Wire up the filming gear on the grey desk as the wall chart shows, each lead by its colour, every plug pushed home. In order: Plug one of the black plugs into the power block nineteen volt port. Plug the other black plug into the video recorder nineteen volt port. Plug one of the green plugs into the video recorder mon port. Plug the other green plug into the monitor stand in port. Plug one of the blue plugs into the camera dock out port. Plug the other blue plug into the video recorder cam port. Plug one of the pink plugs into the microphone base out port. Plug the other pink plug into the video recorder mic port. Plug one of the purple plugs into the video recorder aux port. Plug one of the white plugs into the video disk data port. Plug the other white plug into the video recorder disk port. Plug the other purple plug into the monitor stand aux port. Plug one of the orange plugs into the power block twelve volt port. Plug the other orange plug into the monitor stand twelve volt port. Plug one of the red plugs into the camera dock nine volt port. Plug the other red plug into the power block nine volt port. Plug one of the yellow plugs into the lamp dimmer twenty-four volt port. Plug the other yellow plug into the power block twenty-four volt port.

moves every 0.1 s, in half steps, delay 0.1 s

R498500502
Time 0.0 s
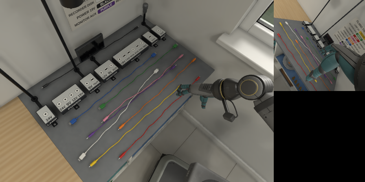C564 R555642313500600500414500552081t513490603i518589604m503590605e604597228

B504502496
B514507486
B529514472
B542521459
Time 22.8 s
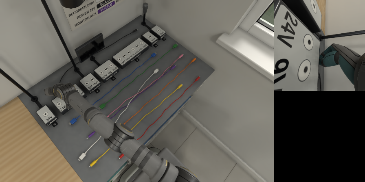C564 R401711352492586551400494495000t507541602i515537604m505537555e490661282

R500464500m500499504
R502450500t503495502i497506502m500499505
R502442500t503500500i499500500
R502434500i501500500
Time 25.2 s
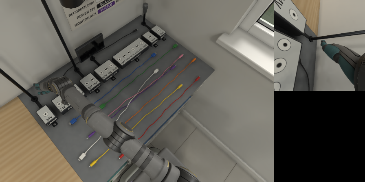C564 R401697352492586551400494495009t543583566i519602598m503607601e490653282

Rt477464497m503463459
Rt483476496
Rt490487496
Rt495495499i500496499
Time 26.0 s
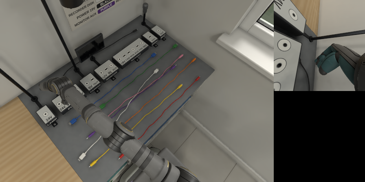C564 R401697352492586550400494495000t518538568i514541605m505536563e490653282

R514500495475524510500
R514498497469530512500
R514498497467534511500
R512498497465536511500
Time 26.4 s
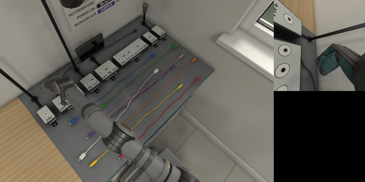C564 R403698351493591541401489507000t518537568i514540605m505536563e490649280

R510498497465538511500
R510498497465538509500
R510498499467540509500
R510498499467540507500
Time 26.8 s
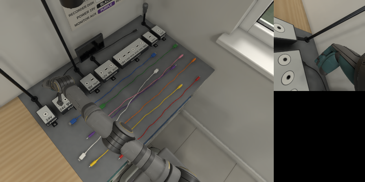C564 R404698350493597525405486528000t518537568i514540605m505536563e490648280

R510498499467542507500
R510500499469542508500
R512502497469544508500
R512500497471544506500
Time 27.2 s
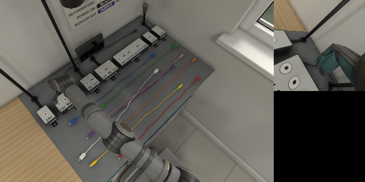C564 R406698349493599510414489550000t518537568i514540605m505536563e490649280

R514500495473542506500
R514500495478540504500
R514500495482532503500
R512500495488526503500
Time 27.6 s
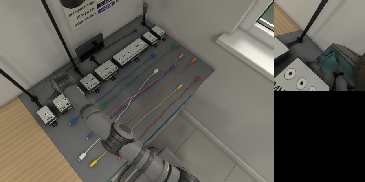C564 R408698348490599497428495569000t518537568i514540605m505536563e490648279

R512500497492518501500
hold
hold
R502498500
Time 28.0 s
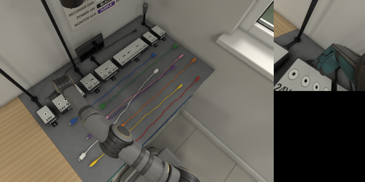C564 R409698347488599493436498577000t518537568i514540605m505536563e489646277

hold
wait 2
Rt503505504
hold
Rt504505503
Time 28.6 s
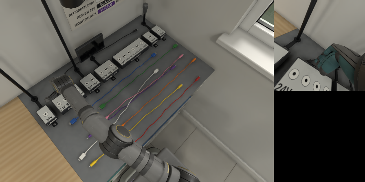C564 R409698347488599493437498577000t518538568i514540605m505536563e489646277

Rt503498506
Rt503494508
Rt503497507
Rt504498506
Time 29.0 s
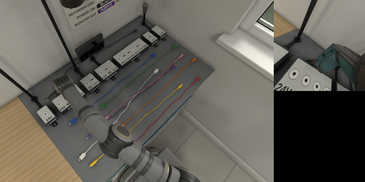C564 R409698347488599493437498577000t522538574i514542605m505536563e489646277

Rt504499505
Rt504497505
Rt504496505
Rt504496505
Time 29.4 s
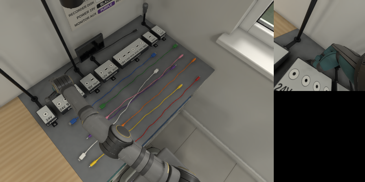C564 R409698347488599493437498577000t527535582i514540605m505536563e489646277

Rt505496505
Rt505496505
Rt505496504
Rt504495504
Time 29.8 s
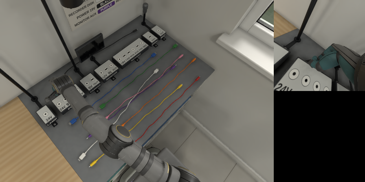C564 R409698347488599493437498577000t532530588i514540605m505536563e489646277

Rt504495504
Rt504496504
Rt504496504
Rt504496503
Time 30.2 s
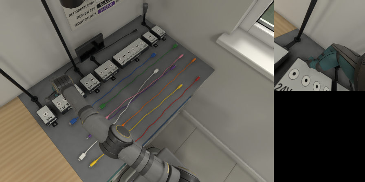C564 R409698347488599493437498577002t538524594i514540605m505536563e489646277

Rt504495503
Rt504494503
Rt503494503
Rt503493502
Rt503494502
Rt503494501
Rt503495501
Rt503495501
Rt503495500
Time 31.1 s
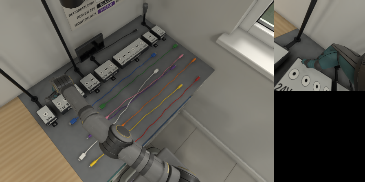C564 R409698347488599493437498577016t547510600i514540605m505536563e489646277

Rt503494500
Rt503492499
Rt504492498
Rt504491497
Rt504491496
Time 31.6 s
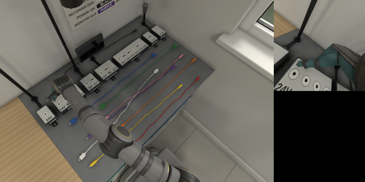C564 R409698347488599493437498577026t552499599i514540605m505536563e489646277

Rt505492496
Rt505494496
Rt505497497
Rt506500496
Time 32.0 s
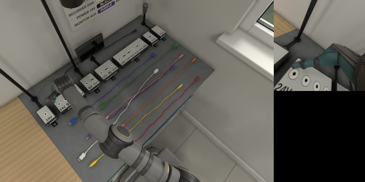C564 R409698347488599493437498577035t558490594i514540605m505536563e489646277

Rt507501496
hold
hold
Rt504501497
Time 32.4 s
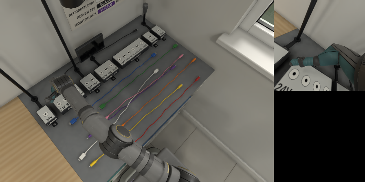C564 R409698347488599493437498577035t565491590i514540605m505536563e489646277

Rt505501497
Rt505501497
Rt505502497
Rt506502496
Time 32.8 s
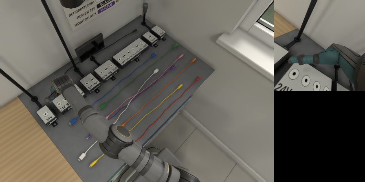C564 R409698347488599493437498577034t570492586i514540605m505536563e489646277

Rt506502495
R502500502t506502495
R500508504t506502495
R498518506498498502500t505502496
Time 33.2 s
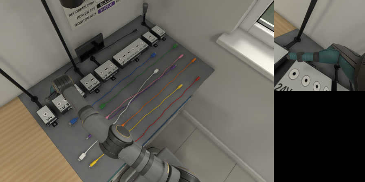C564 R409698347488599493437498577031t577494581i514540605m505536563e489646277

R498530506t505501496
R500538504t505502495
R500540500t506502494
R502542500t507503492
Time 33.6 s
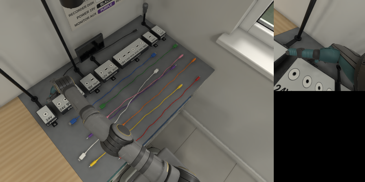C564 R409703348488599492436498577029t583497575i514540605m505536563e489649278

R502538498t506503493
R502534498t506503493
R502528498t505503493
R502524500t504503494
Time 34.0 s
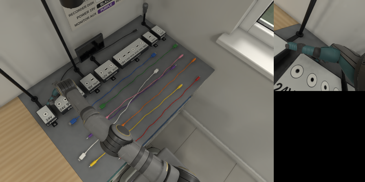C564 R409708347488599492436498577025t590500566i514540605m505536563e489651278

Rt504503494
R502508500t504503494
R492502495498502502500t503502494
R483500489496504506500t503503494
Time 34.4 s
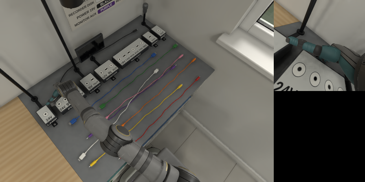C564 R409711347488599492436498577022t595504559i514540605m505536563e488652278

R471500486491508513500t503503494
R463500487488514523500t503502495
R456500493486516531500t502502495
R454500500487518537500t502503494
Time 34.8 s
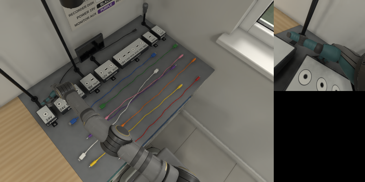C564 R404711345481597488440497580019t599507552i514540605m505536563e488654279

R453502506487518541500t502503494
R459502511487516541500
R469502510490512531500t502502496
R483498509494506520500t502502495
